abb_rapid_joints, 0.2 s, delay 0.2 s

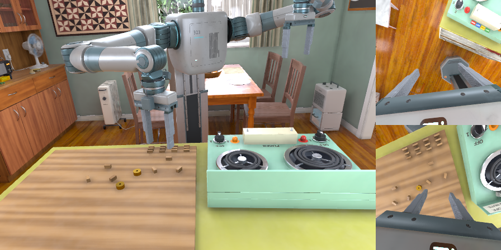R joints 80 66 -79 100 -94 92 -87, 576 -460 146, 0 0 -100, 86 52 0, 71. L joints 110 54 -86 125 -69 99 -107, 459 262 330, 0 0 -100, 0 -100 0, 128. Torso joints 773. Base. Camera 1249 -691 507, -82 41 -40, 47 88 -5
T_ROB_R: MoveAbsJ [79.7,66.0,-79.4,100.0,-94.3,91.6,-87.5], vmax, fine, tool0;
T_ROB_R: g_MoveTo 71.0;
T_ROB_L: MoveAbsJ [109.6,54.5,-86.0,125.3,-69.0,99.4,-107.0], vmax, fine, tool0;
T_ROB_L: g_MoveTo 128.0;
Set_torso [773.2];
Set_base [0.0,0.0,0.0];

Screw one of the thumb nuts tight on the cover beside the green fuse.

T_ROB_R: MoveAbsJ [76.0,73.1,-79.2,91.5,-94.4,87.4,-118.1], vmax, fine, tool0;
T_ROB_L: MoveAbsJ [109.6,54.4,-86.0,125.2,-69.1,99.4,-107.1], vmax, fine, tool0;
Set_base [0.1,0.0,0.0];
